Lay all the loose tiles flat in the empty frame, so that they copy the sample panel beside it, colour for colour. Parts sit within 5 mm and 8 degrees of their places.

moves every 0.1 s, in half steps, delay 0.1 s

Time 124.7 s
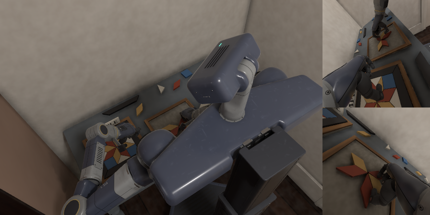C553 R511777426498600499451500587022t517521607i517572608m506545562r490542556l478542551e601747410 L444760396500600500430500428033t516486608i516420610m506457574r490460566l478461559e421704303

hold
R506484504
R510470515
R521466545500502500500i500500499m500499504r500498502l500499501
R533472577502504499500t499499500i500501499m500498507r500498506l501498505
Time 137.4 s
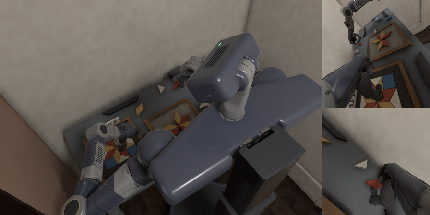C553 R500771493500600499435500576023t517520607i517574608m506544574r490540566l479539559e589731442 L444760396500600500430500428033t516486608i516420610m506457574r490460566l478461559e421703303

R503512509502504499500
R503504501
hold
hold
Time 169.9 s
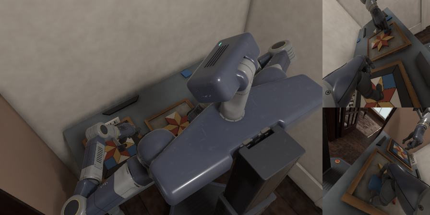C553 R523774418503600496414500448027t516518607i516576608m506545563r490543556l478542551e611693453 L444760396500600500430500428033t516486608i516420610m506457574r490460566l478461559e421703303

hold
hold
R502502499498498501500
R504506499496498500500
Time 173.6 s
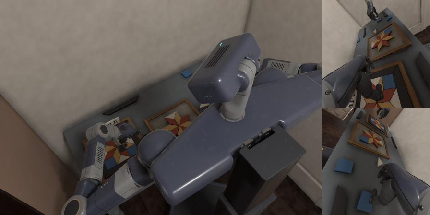C553 R573770463500600498400500492022t516521606i517573607m506544574r490540566l479539560e644689416 L444760396500600500430500428033t516486608i516420610m506457574r490460566l478461559e421704303

R579506569502518499500e497510503
R565512555502514499500
R543518535502508499500
R521520518501506497500
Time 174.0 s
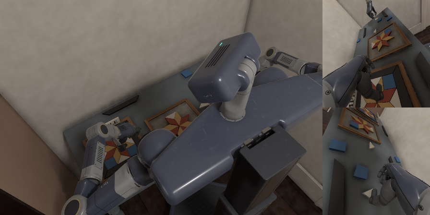C553 R590771479499600499400499506023t516521607i517574607m506544575r490540566l479539560e644691416 L444760397500600500430500428033t516486608i516420610m506457574r490460566l478461559e421703303

R508512505
R503502501
hold
hold
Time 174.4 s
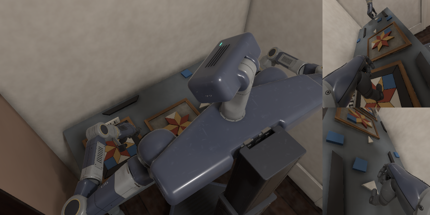C553 R593774482500600500400500509023t516521607i517574607m506544575r490540566l479539560e643694417 L444760397500600500430500428033t516486608i516420610m506457574r490460566l478461559e421703303

hold
R501510497
R499522498
R499524498501500502500
R499522498
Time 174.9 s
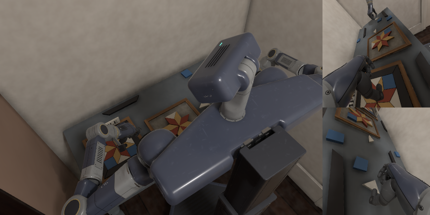C553 R593777482500600500400500509023t516521607i517574607m506544575r490540566l479539560e643695417 L444760396500600500430500428033t516486608i516420610m506457574r490460566l478461559e421703303

R501516497
R499510498
R501504497t500503499i500498500m500500499e500496504
R501502497t500502500
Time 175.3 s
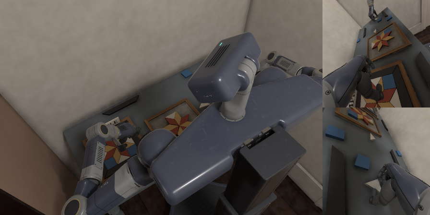C553 R593781482500600500400500509023t516521607i517574607m506544575r490540566l479539560e642698417 L444760397500600500430500428033t516486608i516420610m506457574r490460566l478461559e421703303

Rt500503499i500498500
Rt500499500i500500501
Rt500502499i500498499l500500499
Rt501504499i501495499m500500497r500500497l500500497
Rt501508498i501492497
Rt501503501i500496501m500500501r500500501l500500501
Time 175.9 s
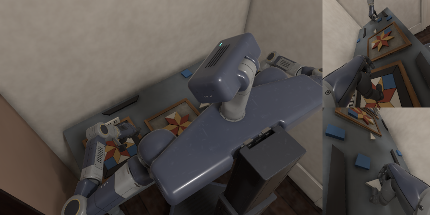C553 R593781482500600500400500509018t516524606i517570607m506544573r490540565l479539559e642698417 L444760397500600500430500428033t516486608i516420610m506457574r490460566l478461559e421703303

Rt500501500i500499500m500500502
Rt500504499i500496499m500500499r500501500l500500499
Rt500507497i501494497m500500497r500500497
R499496498t501507498
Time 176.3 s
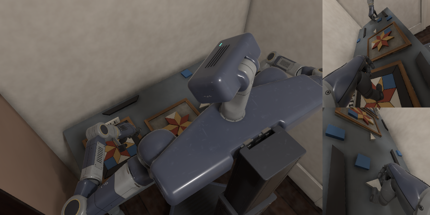C553 R593781482500600500400500509017t517524606i517569607m506544572r490540565l479540558e642697417 L444760396500600500430500428033t516486608i516420610m506457574r490460566l478461559e421703303

R499492498t501508498i501492498m500500497r500500497l501501498
R500484500t501506499i501494499m500500497r500500497l501501498
R501480497t500504499i500497499m500500497l500501498
R501486497m500500497r500500497l500500498
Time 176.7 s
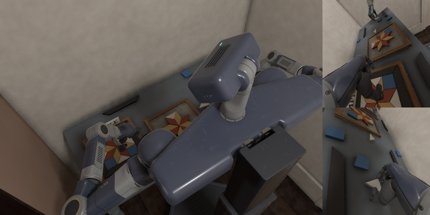C553 R593779482500600500400500509016t517525607i517569608m506544568r491540561l479540555e642697417 L444760397500600500430500428033t516486608i516420610m506457574r490460566l478461559e421704303

R499494498m500500497r499501498l500500498
Rm500501498
hold
R501496497
R498482494500502500500r500502499
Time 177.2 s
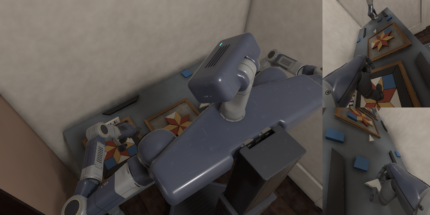C553 R593778482500600500400500509017t517525607i517569607m506544565r490541559l479541553e643696417 L444760397500600500430500428033t516486608i516420610m506457574r490460566l478461559e421703303

R489468487500506500500
R464464466502510499500e514470475
R439470446500516500500e516462473
R423482431500522500500e514462474
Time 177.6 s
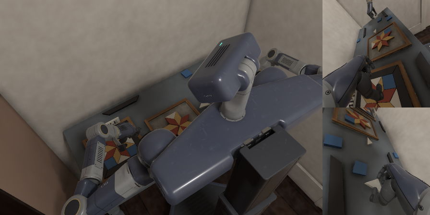C553 R590772478500600500401500513017t517525607i517569607m506545565r490542558l479541553e645692414 L444760397500600500430500428033t516486608i516420610m506457574r490460566l478461559e421703303

R416492424500524500500i501496499e508460486
R417498426500526500500e501450508
R421500431500526500500t501505498i501495499m500500499l500501499e486430544
R439498446501522502500t501506498i501494498r500500499e472418564
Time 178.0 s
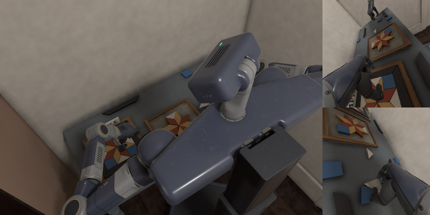C553 R572770463501600500405501530017t517525607i517569608m506545565r490542558l479541553e646682411 L444760396500600500430500428033t516486608i516420610m506457574r490460566l478461559e421703303

R461496465501514502500t501507497m500500498e470432558
R475498477499510503500i501493497r500501498e476468539
R476498477499508503500l500500499e501516502
R478500476499508503500t500505498i500495498e523560466
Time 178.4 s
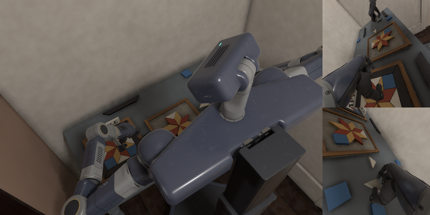C553 R562770455500600500409500541017t517525607i517569608m506545563r490542557l478541552e641668423 L444760397500600500430500428033t516486608i516420610m506457574r490460566l478461559e421703303

R479498478501510502500t500503499i500497499e526578454
R480498480502510499500m500500501r500499501l501500501e518574457
R475500479501508497500e510576464
R456500463499514498500m500500502r500499502e500598466
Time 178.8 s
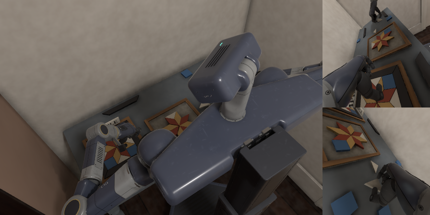C553 R557770450499600500412499547017t517525607i517569608m506545563r490543556l478541551e645682415 L444760396500600500430500428033t516486608i516420610m506457574r490460566l478461559e421703303

R436500443500524500500e485618471
R424500432500530500500t501505498i501495498e465626492
R417498426500530500500m500500499r500501499e441622524
R413496426502530499500t501506498i501494498e415618557
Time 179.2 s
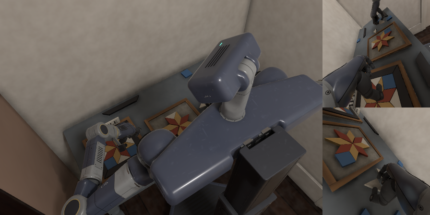C553 R544771439500600499421500561016t517525606i517568608m506545565r490542558l479541552e642706409 L444760396500600500430500428033t516486608i516420610m506457574r490460566l478461559e421703303

R413498426502530499500t500507498i501493497m500500498l500500499e382614574
R415500427500530500500t500508498i501492497e360614554
R417500426500526500500t500508497r499500499e348608522
R428504433502522499500e362586496
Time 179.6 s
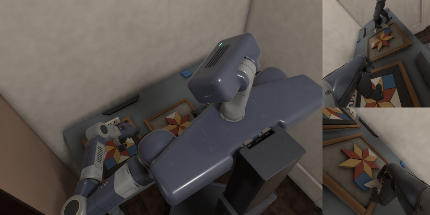C553 R525770423499600500436500577016t517525607i517568608m506545563r490543557l478541551e618732422 L444760397500600500430500428033t516486608i516420610m506457574r490460566l478461559e421703303

R442510442501516497500e394564467
R461516459499510498500e435542462
R478520476500506500500t500506498i501494498e467520480
R491516488t500504499i501496499e486506497
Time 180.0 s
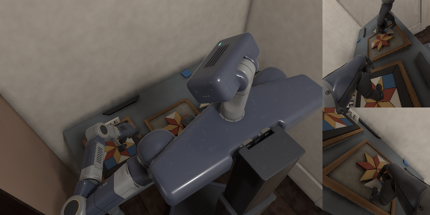C553 R511772410500600500446500584016t517525606i517568608m506545563r490543556l478541551e595747417 L444760396500600500430500428033t516486608i516420610m506457574r490460566l478461559e421703303

Ri501496498m500500501r500500501l500500501
hold
Rm500500502
R502500499
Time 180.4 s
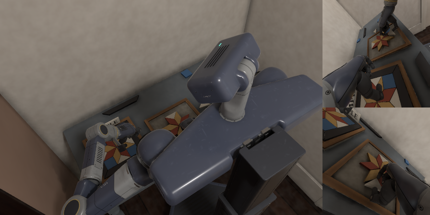C553 R510774409500600500447500585016t517525607i517568608m506545564r490543557l478541552e593747416 L444760396500600500430500428033t516486608i516420610m506457574r490460566l478461559e421703303

hold
hold
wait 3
R503500501500502500500
hold
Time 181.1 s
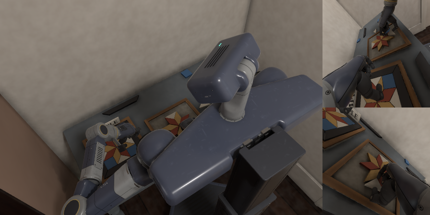C553 R510775409500600500447500585016t517525607i517568608m506545565r490543557l478541552e593747416 L444760396500600500430500428033t516486608i516420610m506457574r490460566l478461559e421703303

hold
R504500499499502503500
R504502500495514508500
R507504502492526514500e506496504
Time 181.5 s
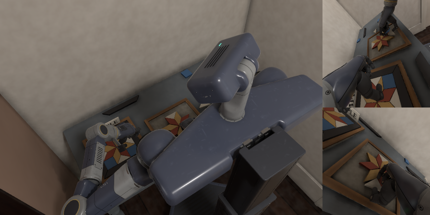C553 R510775409499600499450500586016t517525607i517568608m506545565r490543557l478541552e593747417 L444760396501600500430500428033t516486608i516420610m506457574r490460566l478461559e421703303

R507508502495520508500e500494513
R503510501499508503500e497494516
R501508502
R499504503
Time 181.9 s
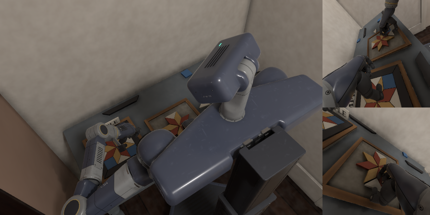C553 R510777410493600497460500592016t517525607i517568608m506545565r490543557l478541552e594746419 L444760396500600500430500428033t516486608i516420610m506457574r490460566l478461559e421703303

R499502503
R501500502t500503499i500497499
Rt500501500i500499500
Rt500499500i500501500
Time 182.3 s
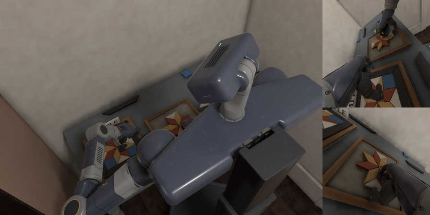C553 R510777411493600497460500592016t517525607i517568608m506545565r490543557l478541552e594746419 L444760396500600500430500428033t516486608i516420610m506457574r490460566l478461559e421703303

Rt500498500i500502500
Rt500497500i500504500
R502500499t500497500m500499504r500500502l500500501
Rm500500506r501497504l501497503
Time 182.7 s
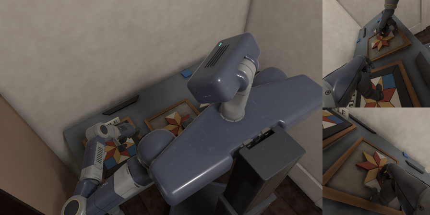C553 R510777411493600497460500592020t517523607i517571608m506545565r490543557l478541552e594746419 L444760396500600500430500428033t516486608i516420610m506457574r490460566l478461559e421703303

Rm500499507r500499504l501499503
hold
Rr500500502l500500502
Rm500500501r500500502
Rr500500502l500500502
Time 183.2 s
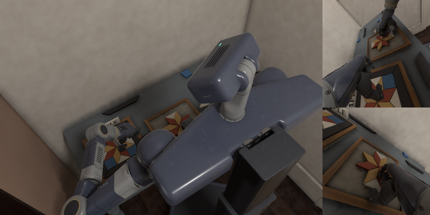C553 R510777411493600497460500592021t517522607i517572608m506543573r490541562l478540556e594746419 L444760396500600500430500428033t516486608i516420610m506457574r490460566l478461559e421703303

Rr500500502l500500502
R503496501
R502484506
R504470516r500499501l501500501
R505468547500498500500m500500501
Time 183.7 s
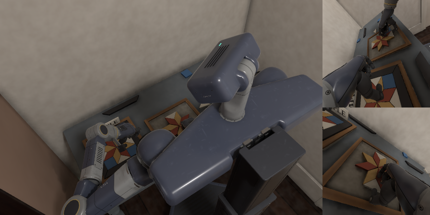C553 R510776411493600497460500592021t517522607i517572608m506543573r490541564l478540558e594746419 L444760396500600500430500428033t516486608i516420610m506457574r490460566l478461559e421703303

R506474585500496500500t499497500i499504500r500499501l501500501
R509484610501494497500t498489506i498511506r500500501
R510494620501492497500
R509498622502492499500
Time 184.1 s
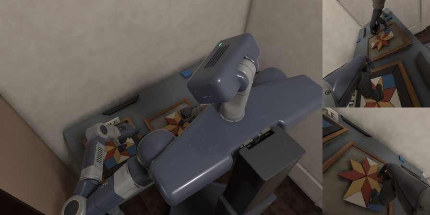C553 R511770428495600497458501591026t516518608i516576609m506543574r490540565l479539559e599743421 L444760396500600500430500428033t516486608i516420610m506457574r490460566l478461559e421703303

R510498624502494499500
R509498622502494499500t500499501
R509500622504492499500
R508500625504492499500e507464547
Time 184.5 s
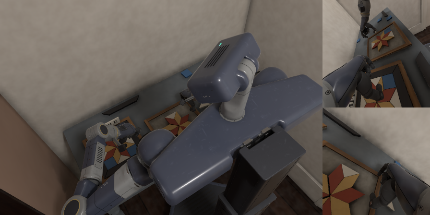C553 R513770455496600497453501588038t515510613i515583614m506543574r490540566l479539559e604737427 L444760396500600500430500428033t516486608i516420610m506457574r490460566l478461559e421703303

R508500625504494499500e502460551
R509500622504494499500e495458549
R509500622502492499500e490458547
R509500621502494499500e483460545
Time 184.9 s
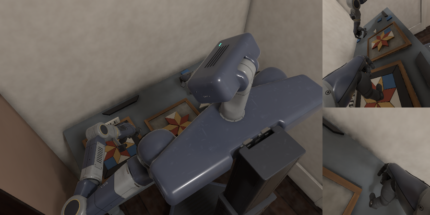C553 R514770482498600498448501585038t515510613i515583614m506543574r490540566l479539559e604729438 L444760397500600500430500428033t516486608i516420610m506457574r490460566l478461559e421703303

R508502614504494499500e476462543
R507504598e473468536
R507508581502498499500
R505512554502498499500
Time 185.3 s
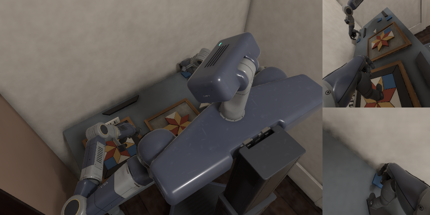C553 R516770507499600499444500583038t515510613i515583614m506543574r490540566l479539559e600720447 L444760397500600500430500428033t516486608i516420610m506457574r490460566l478461559e421703303

R505514530
R502510512
hold
hold
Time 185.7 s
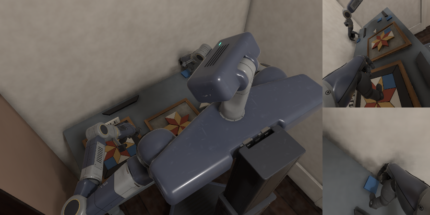C553 R516773516500600500443500582038t515510613i515583614m506543574r490540566l479539559e596719450 L444760396500600500430500428033t516486608i516420610m506457574r490460566l478461559e421703303

hold
hold
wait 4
R501514497
R499528498
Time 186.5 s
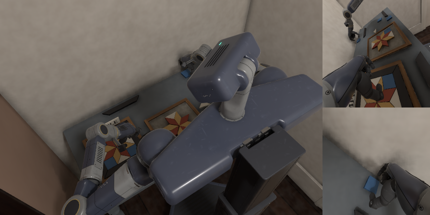C553 R516773516500600500443500582038t515510613i515583614m506543574r490540566l479539559e596719449 L444760396500600500430500428033t516486608i516420610m506457574r490460566l478461559e421703303

R499530498
R499526498
R500520496500498500500
R501512497
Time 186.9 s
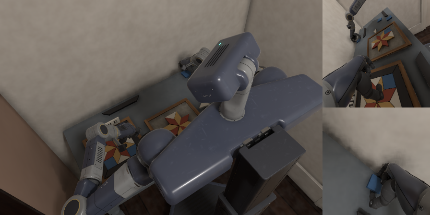C553 R516779516500600500443500582038t515510613i515583614m506543574r490540566l479539559e595721448 L444760396500600500430500428033t516486608i516420610m506457574r490460566l478461559e421703303

R502506499
hold
Rt500501500
Rt501504496i501495494
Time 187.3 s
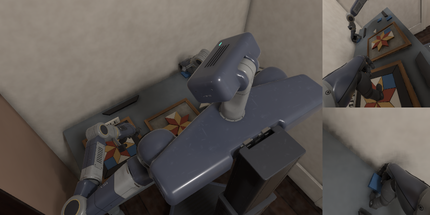C553 R516781515500600500443500582038t515510613i515583614m506543574r490540566l479539559e594722448 L444760396500600500430500428033t516486608i516420610m506457574r490460566l478461559e421703303

Rt501506494
Rt501505494i501495495
Rt501504496i501495498
Rt501504498
